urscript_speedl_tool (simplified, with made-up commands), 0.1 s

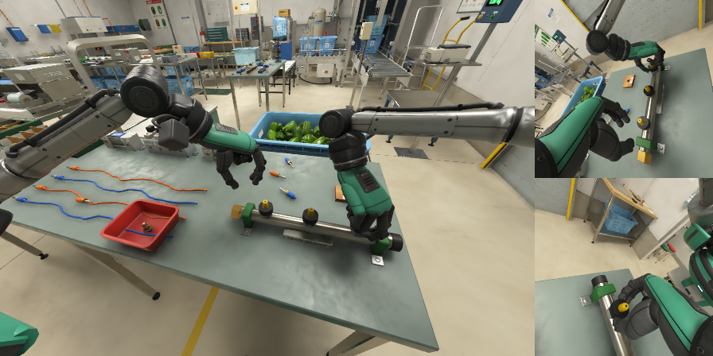R 187 342 234, 2 100 0, 41 -1 -91, 32, tips 15 23 124, 23 71 126, 6 70 125, -10 40 66, -21 40 59. L -63 254 290, 0 100 0, -91 0 -42, 28, tips 15 -25 124, 24 -68 125, 6 -68 125, -10 -40 66, -21 -39 60. Base. Head 15 29. Camera 426, -4 65 76, 100 5 0

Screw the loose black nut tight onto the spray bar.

right: speedl(in_tool([0.000, 0.000, 0.000, 0.00, 0.00, 0.00]), a=5)
right: rq_move(216)
right: set_thumb([0.005, 0.038, -0.011])
right: set_index([0.000, -0.019, -0.001])
right: set_middle([0.001, -0.023, -0.009])
right: set_ring([0.000, 0.000, 0.000])
right: set_little([0.000, 0.000, 0.000])
left: speedl(in_tool([0.000, 0.000, 0.000, 0.00, 0.00, 0.00]), a=5)
left: rq_move(181)
left: set_thumb([0.000, 0.000, 0.000])
left: set_index([0.000, 0.000, 0.000])
left: set_middle([0.000, 0.000, 0.000])
left: set_ring([0.000, 0.000, 0.000])
left: set_little([0.000, 0.000, 0.000])
set_base([0.000, 0.000, 0.00])
set_head([0.00, 0.00])
